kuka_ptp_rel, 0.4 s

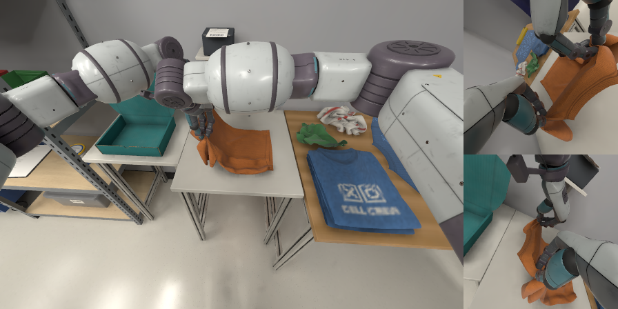R joints 118 16 -95 104 59 -98 108, 690 107 168, -8 0 -100, 93 -36 -8, 0, tips 22 52 151, 30 71 154, 6 67 153. L joints 108 37 -80 77 102 -59 -73, 890 102 169, 41 1 -91, 15 99 7, 0, tips 22 -52 151, 31 -69 155, 6 -64 152. Torso joints 432. Base. Head 0 48. Camera 217 0 583, 67 0 -74, 0 -100 0

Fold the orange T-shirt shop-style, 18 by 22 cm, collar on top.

R: PTP_REL {A1 -1.44, A2 -0.94, A3 -0.79, A4 -0.57, A5 -1.73, A6 0.06, A7 1.61}
L: PTP_REL {A1 -1.46, A2 0.21, A3 0.26, A4 -0.61, A5 0.01, A6 0.19, A7 -1.20}
